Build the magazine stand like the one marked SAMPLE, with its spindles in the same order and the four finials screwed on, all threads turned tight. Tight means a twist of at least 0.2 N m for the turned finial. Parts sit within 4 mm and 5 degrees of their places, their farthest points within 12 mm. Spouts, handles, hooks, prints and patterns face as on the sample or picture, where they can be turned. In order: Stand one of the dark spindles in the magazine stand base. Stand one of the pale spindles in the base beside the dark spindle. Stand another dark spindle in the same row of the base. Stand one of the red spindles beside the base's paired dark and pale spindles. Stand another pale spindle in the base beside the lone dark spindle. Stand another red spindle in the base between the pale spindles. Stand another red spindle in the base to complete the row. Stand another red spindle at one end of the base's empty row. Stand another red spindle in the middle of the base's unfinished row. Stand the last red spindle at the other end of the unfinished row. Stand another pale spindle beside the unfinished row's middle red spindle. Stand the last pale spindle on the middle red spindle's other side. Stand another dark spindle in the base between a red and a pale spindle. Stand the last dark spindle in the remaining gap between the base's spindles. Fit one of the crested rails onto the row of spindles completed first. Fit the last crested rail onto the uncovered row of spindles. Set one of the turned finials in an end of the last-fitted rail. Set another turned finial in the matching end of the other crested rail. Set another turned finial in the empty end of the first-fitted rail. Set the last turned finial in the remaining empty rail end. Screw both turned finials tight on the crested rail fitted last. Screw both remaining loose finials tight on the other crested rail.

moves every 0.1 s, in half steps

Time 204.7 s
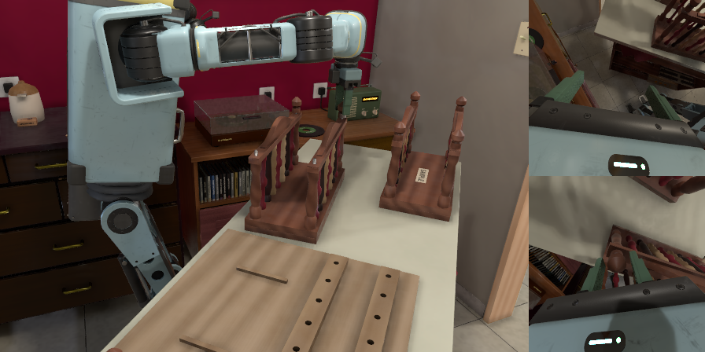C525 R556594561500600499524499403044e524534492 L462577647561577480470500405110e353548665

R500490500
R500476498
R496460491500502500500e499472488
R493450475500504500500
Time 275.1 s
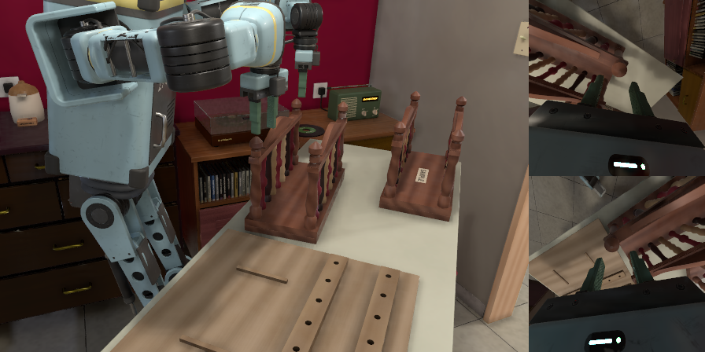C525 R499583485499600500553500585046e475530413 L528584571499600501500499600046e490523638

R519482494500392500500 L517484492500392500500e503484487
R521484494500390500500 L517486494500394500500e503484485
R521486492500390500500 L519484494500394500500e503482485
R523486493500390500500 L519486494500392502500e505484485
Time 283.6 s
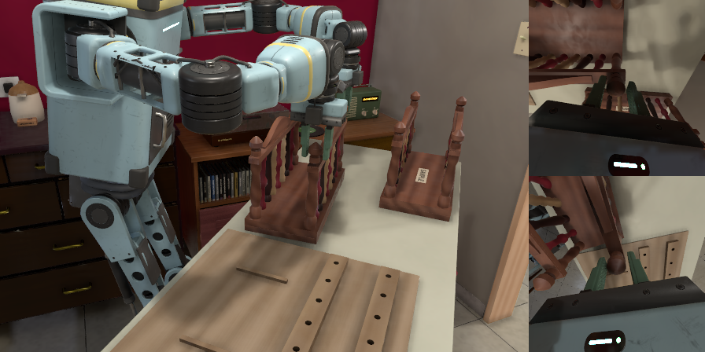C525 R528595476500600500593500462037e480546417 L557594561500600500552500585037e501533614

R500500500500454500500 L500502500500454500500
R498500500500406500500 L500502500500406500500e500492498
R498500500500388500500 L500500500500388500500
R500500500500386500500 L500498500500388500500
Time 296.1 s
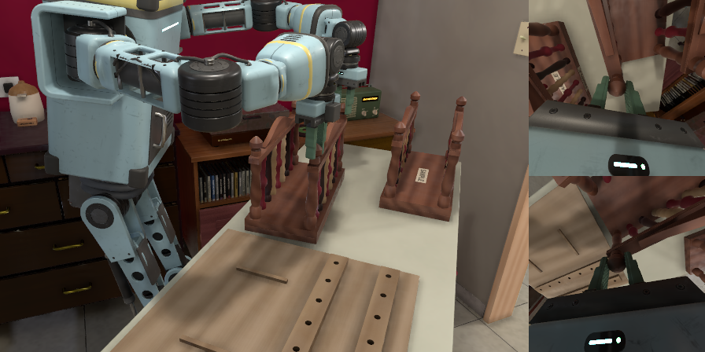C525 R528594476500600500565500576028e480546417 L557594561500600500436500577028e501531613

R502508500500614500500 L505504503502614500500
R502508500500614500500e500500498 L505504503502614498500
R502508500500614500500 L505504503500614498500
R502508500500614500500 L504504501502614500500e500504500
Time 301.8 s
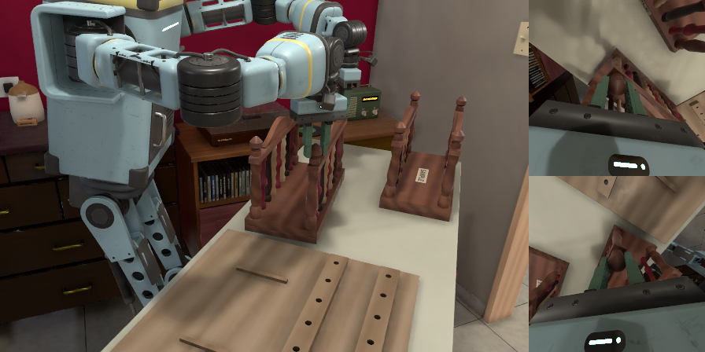C525 R528594476500600500406500467028e480544417 L557594561500600501517501401028e500525611

R500504502500614500500 L502502502502614500500
R502506502500614500500 L502502502502614500500
R502506502500612500500 L502502502502612500500e501508504
R502506502500612500500e500498500 L502502502502614500500
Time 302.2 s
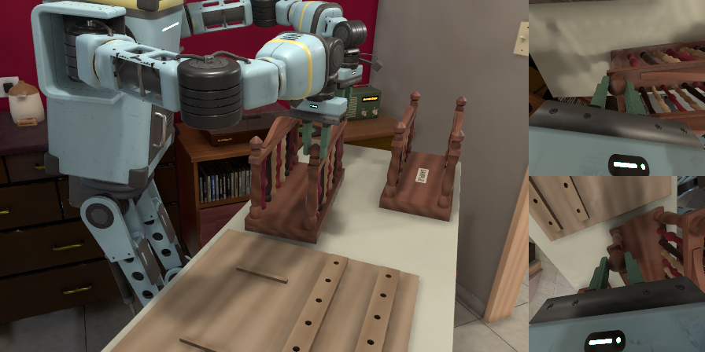C525 R528594476500600500418500557028e480545417 L557594561500600500431500428028e500527612

R502506502500614500500 L502504502502614500500
R502506502500614500500 L502504502502614500500
R502506502500614500500 L502504502502614498500e501506504
R502506502500614500500 L502504502502614498500
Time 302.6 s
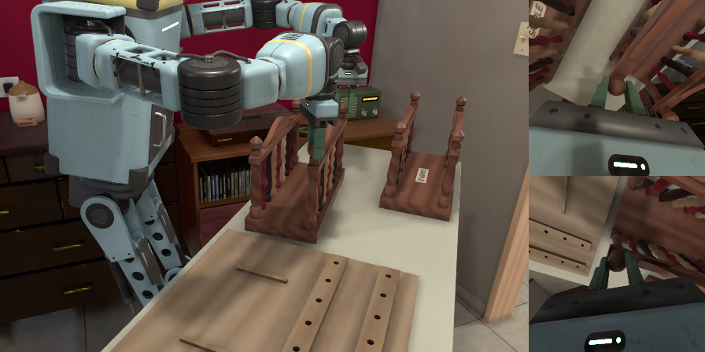C525 R528594476500600500488500599028e480545417 L557594561500600500400500504028e500529613

R502506502500614500500 L502504502502612498500
R502506500500614500500 L502504502502612498500e501506504
R504508499500614500500 L502504502502614498500
R504508499500614500500e500500498 L502504502502614498500
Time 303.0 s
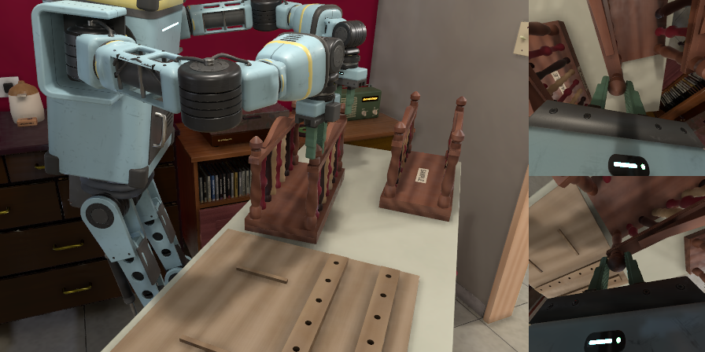C525 R528594476500600500565500576028e480546417 L557594561500600501436500576028e501530613

R502508500500614500500 L504504501500614500500
R502508500500614500500 L504504501500614500500e500506502
R502508500500614500500 L504504501502614500500
R502508500500614500500 L504504501502614500500
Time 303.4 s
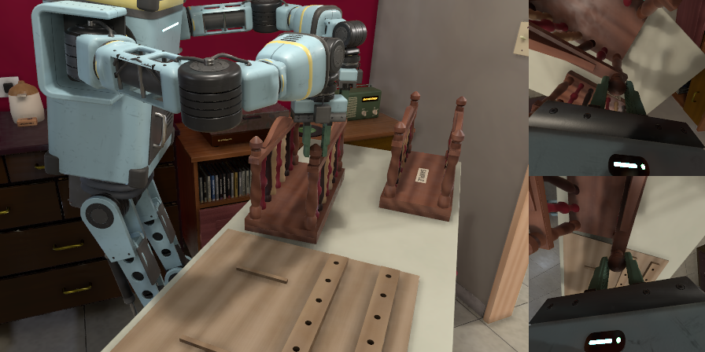C525 R528594476500600500600500502028e480546417 L557594561500600500514500599028e501532613

R502508500500606500510 L504504501502606500510e500504500
R502508500500566500509 L504504501502566498509
R502506500500524500500 L502502500500526500500
R500498500
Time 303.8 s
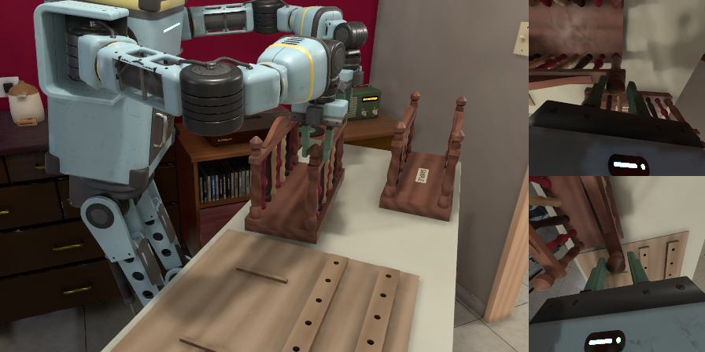C525 R528595476500600500593500462037e480547417 L558595561500600501552499585037e501533614

hold
hold
hold
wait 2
R500502500500454500500 L500502500500454500500
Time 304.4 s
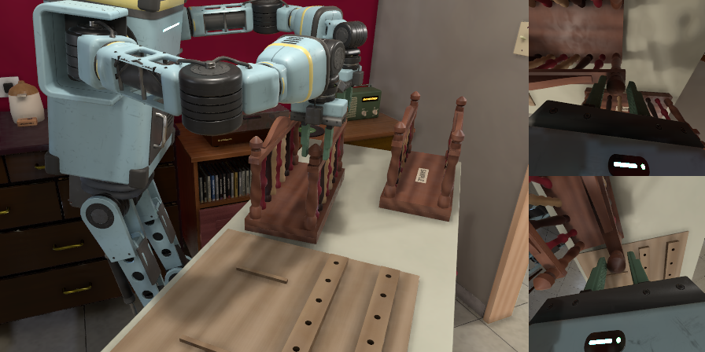C525 R528595476500600500593500463037e480547417 L557595561500600501552499585037e501533614

R500500500500408500500 L500502500500406500500e500494498
R500500500500388500500 L500500500500388500500
R500500500500386500500 L500498498500388498500
R500500500500386500500e500492500 L500500500500386498500e498492500
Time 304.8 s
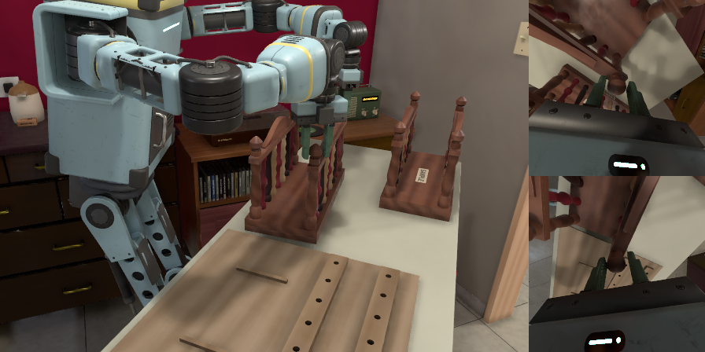C525 R528595476500600500593500536037e480546417 L557594561500600501480499598037e501532613

R500500500500386500500 L500500500498386500500
R500498500500388500500 L500500500498386500500e500490498
R500502500500386500500 L498504500498386502500
R500500500500386500500 L500500500500386500500
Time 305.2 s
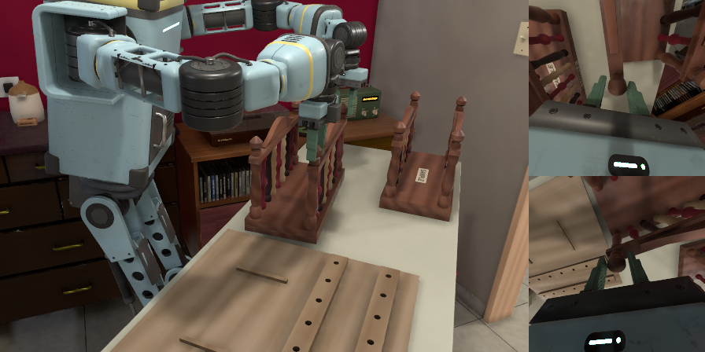C525 R528595476500600500536500593037e480545417 L557595561500600500414500551037e501530613

R500498500500386500500 L500498500500386500500e499488496
R500498500500386500500 L500498500500386500500
R500500500502388500500 L500500500500388500500
R500502500502386500500 L500502500500388500500e499490496
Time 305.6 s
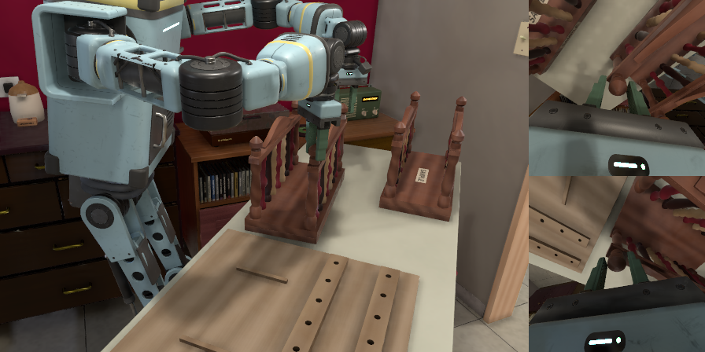C525 R528595476500600500455500589037e480545417 L557594561501600501405501470037e500528613

R500500500500386500500e500492500 L500502500498386500500
R500500500500386500500 L500498500498386500500
R500498500500388500500 L498498500500386500500
R500502500500388500500 L498502500500386500500e499490496
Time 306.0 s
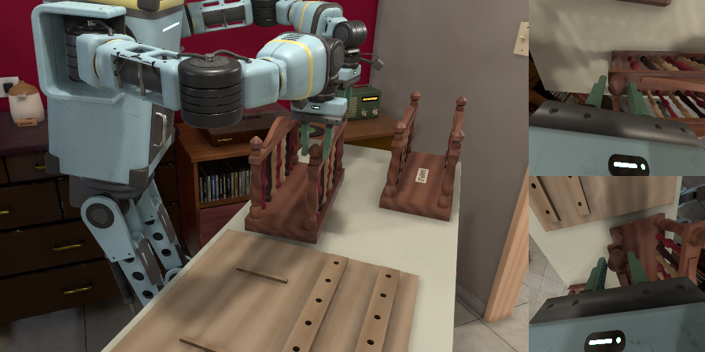C525 R528595476500600500407500536037e480544417 L557594561500600501449501414037e500526612

R502500500500386500500 L500500500500388500500
R500498500500386500500 L500498500498388500500e499486494
R500498500500386500500 L500500500498386500500
R500500500500386500500 L500500500500386500500
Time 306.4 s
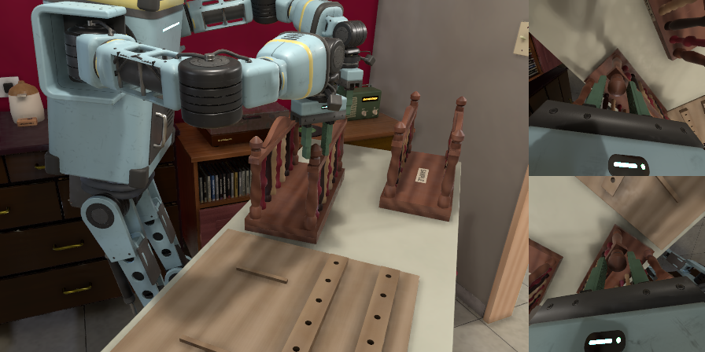C525 R528594476500600500416500446037e480544417 L557594561500600501540500408037e500524611

R500500500500386500500 L500502500500386500500e498486492
R500500500500386500500 L500498500500386500500
R500498500500388500500e500492498 L500498500500386500500
R500500500500388500500 L500500500500386500500
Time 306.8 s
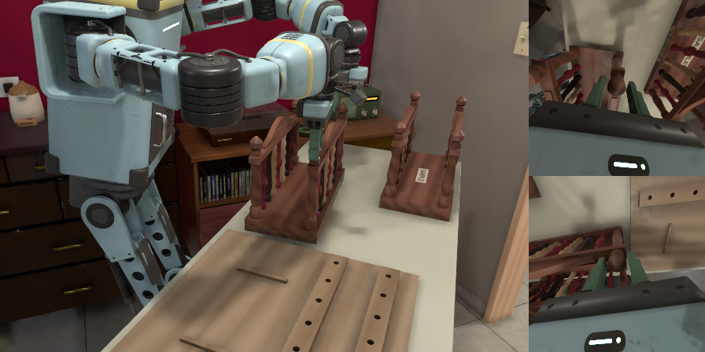C525 R528594476500600500484500401037e480544417 L557594561500600501595500469037e500521609

R500500500500386500500 L500500500500386498500e496482493
R500500500500386500500 L500500500500388500500
R500500500500394500463 L500500500500396500463
R500500500500434500500 L500500500500432500500e497488495
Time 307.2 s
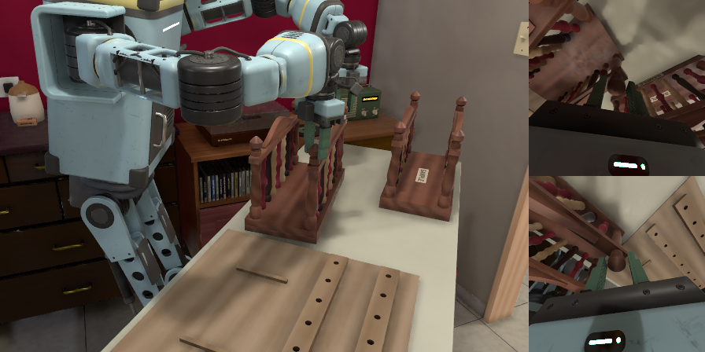C525 R528594476500600500561500421035e480543417 L557594561500600501588500547030e499518608

R500500500500474500500
hold
hold
hold
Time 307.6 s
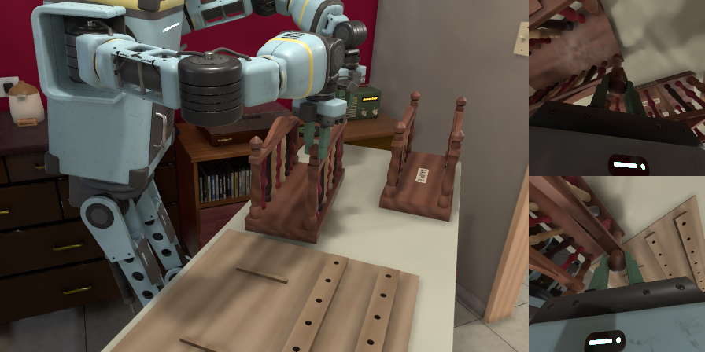C525 R528594476500600501570500429028e480543417 L557594561500600501582500557028e499517607

R500500498500548500500
R500500498500594500500
R500500500500614500500e500496500
R500500500500614500500
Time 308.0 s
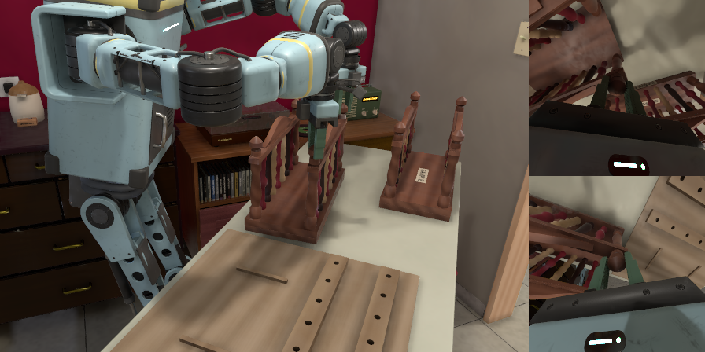C525 R528594476500600501512500401028e480543417 L557594561500600501582500557028e499517607

R500502500500614500500
R500502500500614500500
R500502500500614500500
R500502500500612500500
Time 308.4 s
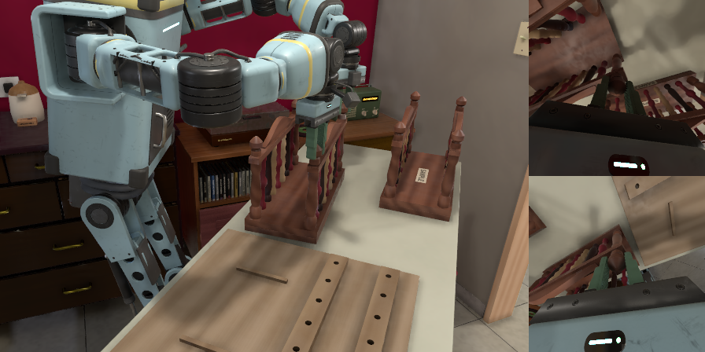C525 R528594476501600500435500424028e480544417 L557594561500600501582500557028e499517607

R500502500500612500500e500498502
R500502502500614500500
R500502502500614500500
R500502502500614500500
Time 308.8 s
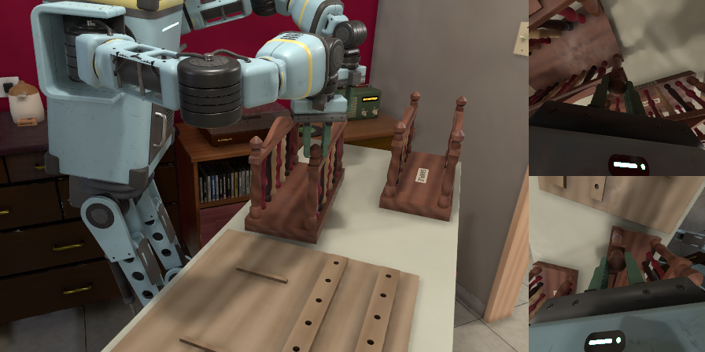C525 R528594476500600500400500498028e480544417 L557594561500600501582500557028e499517607

R500502502500614500500
R502504502500614500500e502500500
R502504502500614500500
R502504502500614500500
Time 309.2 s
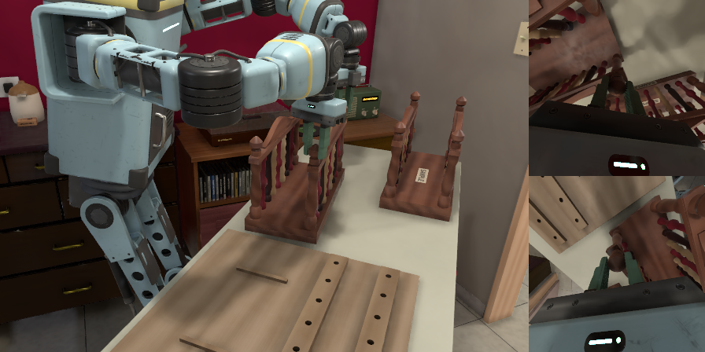C525 R528594476500600500432500573028e480544417 L557594561500600501582500557028e499517607

R502504502500614500500
R502504502500614500500
R502504502500614500500
R504504501500614500500e498498500
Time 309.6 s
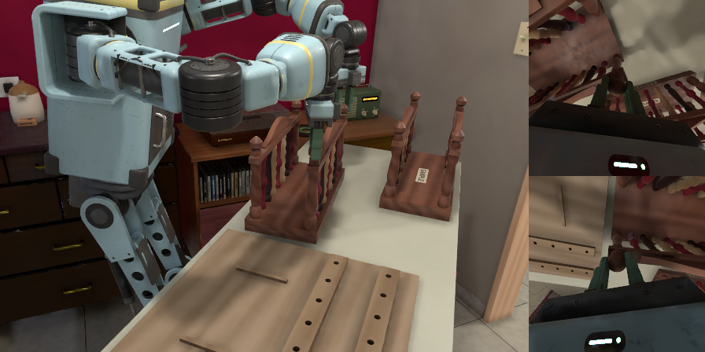C525 R528594476500600500498500600028e480545417 L557594561500600501582500557028e499517607

R504504499500614500500
R504506499500614500500
R504506499500614500500
R504506499500614500500
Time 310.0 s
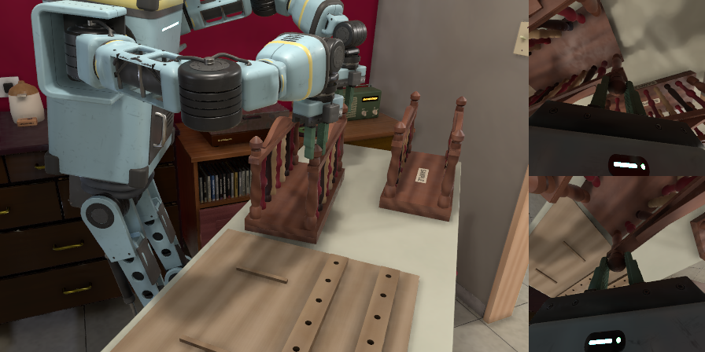C525 R528594476500600500580500561028e480546417 L557594561500600501582500557028e499517607

R502506500500614500500
R502506500500614500500
R502506500500616500500e500500498
R502506500500610500500
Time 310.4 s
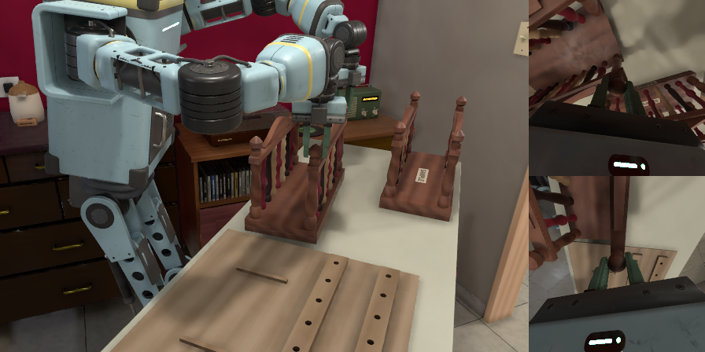C525 R528595476500600501599500483029e480546417 L557594561500600501582500557028e499517607

R502504500500570500500
R502504500500528500500
hold
hold
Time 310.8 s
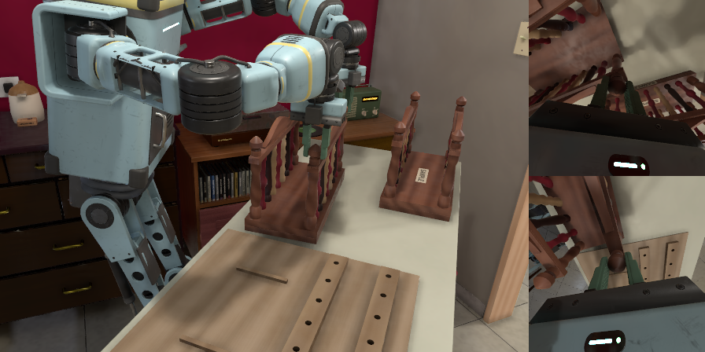C525 R528595476500600501593500464028e480546417 L557594561500600501582500557028e499517607

L502500502500546500500
L502500502500592500500
L502500502500612500500e502512510
L502500502500614500500
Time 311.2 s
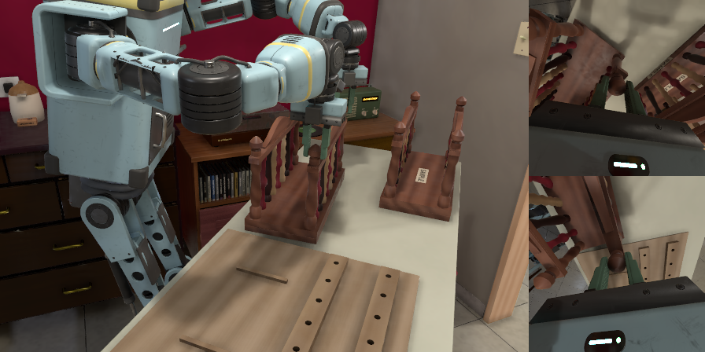C525 R528595476500600501593500463028e480546417 L557594561500600501600500496028e499520608

L502500502500614500500
L502500502500614500500e502512508
L502500502500614500500
L502500502500614500500
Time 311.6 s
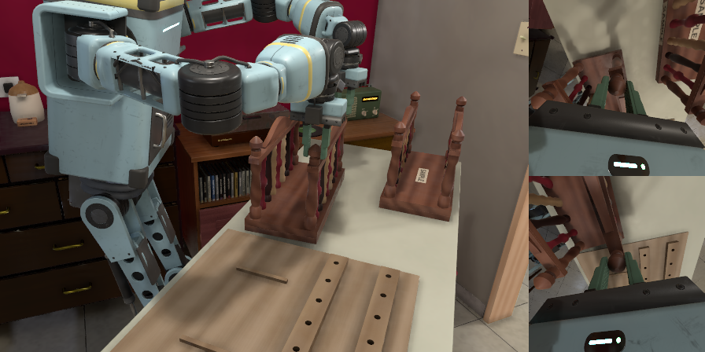C525 R528595476500600501593500463028e480547417 L557594561500600501564501423028e500523610

L502500502500612500500e501510506
L502500502500614500500
L502500502500614500500
L502500502502614500500e501508504
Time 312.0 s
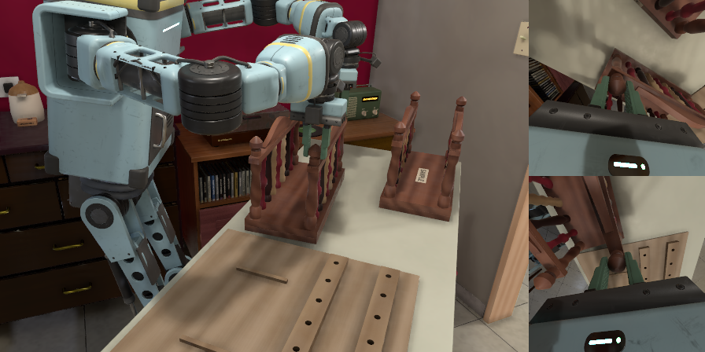C525 R528595476500600501593500463028e480547417 L557594561500600501486501401028e500526612

L502500502502614500500
L502500502502614500500e500508502
L502502502502614500500
L502502502502614500500e498506502
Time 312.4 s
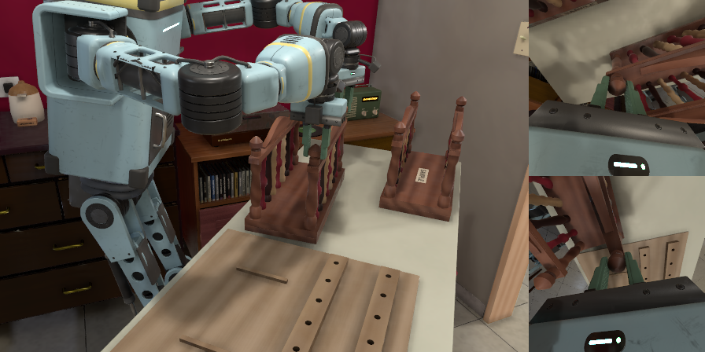C525 R528595476500600501593500463028e480547417 L557594561500600500417500444028e500528612

L502502502502614498500
L502502502502614498500
L502502502502612498500e500506502
L502502502502612498500
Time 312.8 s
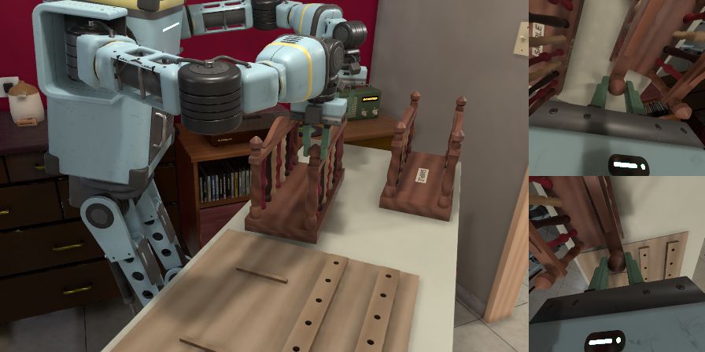C525 R528595476500600501593500463028e480546417 L557594561500600500401500514028e501530613

L502502502502614498500
L502502502502614498500e500506502
L502502502500614500500
L502502502500614500500e500504502
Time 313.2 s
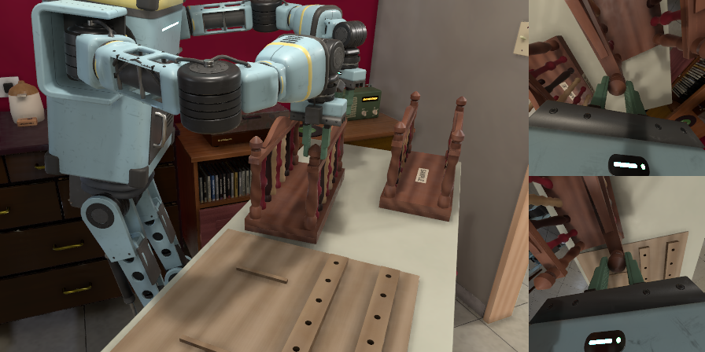C525 R528595476500600501593500463028e479546417 L557594561500600500453499588028e500531613

L502502502500614500500
L504502501502614500500
L504504501502614498500e500504502
L502504502500608500500
